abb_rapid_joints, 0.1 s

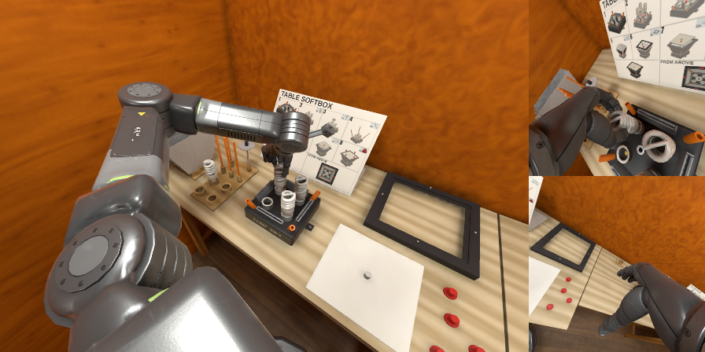R joints 101 59 -52 119 -96 109 -125, 392 -256 1212, 0 0 -100, 100 0 0, 96, tips 15 -12 123, 21 106 124, 4 106 125, -13 107 122, -28 104 102. L joints 104 66 -110 117 57 -95 116, 434 387 956, 0 -2 -100, -43 -90 2, 34, tips 16 -21 124, 24 -70 125, 6 -71 125, -10 -43 56, -22 -42 51. Torso joints 302. Base. Head 46 42. Camera 65 61 1397, 49 53 -69, 72 -69 -2
T_ROB_R: MoveAbsJ [101.2,58.8,-52.0,119.2,-95.8,108.6,-125.2], vmax, fine, tool0;
T_ROB_R: g_MoveTo 96.0;
T_ROB_R: Set_thumb [14.9,-12.0,123.1];
T_ROB_R: Set_index [21.1,105.6,124.2];
T_ROB_R: Set_middle [3.9,106.3,125.3];
T_ROB_R: Set_ring [-12.6,106.7,121.6];
T_ROB_R: Set_little [-28.1,104.4,102.2];
T_ROB_L: MoveAbsJ [103.8,66.5,-109.6,116.8,57.4,-95.2,115.5], vmax, fine, tool0;
T_ROB_L: g_MoveTo 34.1;
T_ROB_L: Set_thumb [15.7,-21.4,124.4];
T_ROB_L: Set_index [23.6,-69.9,125.0];
T_ROB_L: Set_middle [5.8,-71.2,125.0];
T_ROB_L: Set_ring [-9.9,-42.9,55.7];
T_ROB_L: Set_little [-21.8,-41.8,50.9];
Set_torso [301.6];
Set_base [0.0,0.0,0.0];
Set_head [46.4,42.4];

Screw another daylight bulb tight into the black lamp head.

T_ROB_L: MoveAbsJ [103.2,66.4,-109.8,116.7,56.8,-94.8,115.9], vmax, fine, tool0;
T_ROB_L: g_MoveTo 19.2;
T_ROB_L: Set_thumb [16.2,-38.5,120.4];
T_ROB_L: Set_index [22.6,-62.5,123.4];
T_ROB_L: Set_middle [6.2,-61.7,122.3];
T_ROB_L: Set_ring [-10.0,-42.7,55.8];
T_ROB_L: Set_little [-21.3,-41.3,51.8];
Set_base [-0.1,0.1,0.0];
